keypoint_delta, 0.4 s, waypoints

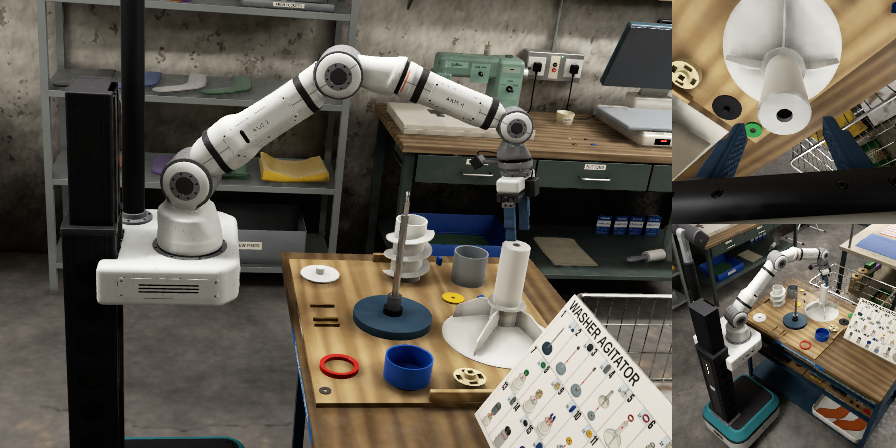R 442 641 1646, 18 98 -11, 51 0 86, 74. Base. Camera 917, 3 37 93, 100 -9 0

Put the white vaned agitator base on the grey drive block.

R501540500500501500500501500 B500500500
